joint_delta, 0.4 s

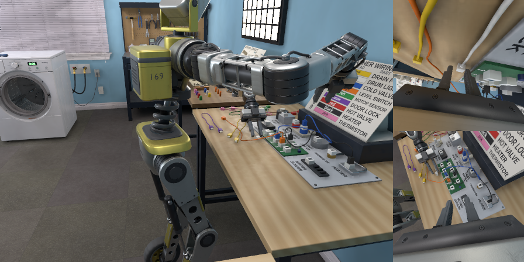R joints 99 86 -89 108 118 -73 -44, 415 -321 274, 26 52 -81, 90 -44 0, 28. L joints 68 31 -101 84 125 -43 101, 403 -5 24, -20 -72 -67, 96 -27 0, 28. Torso joints 456. Base. Camera -287 -957 515, 35 85 -39, 92 -38 0

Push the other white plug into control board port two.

L490491502487499502493500 B500500500
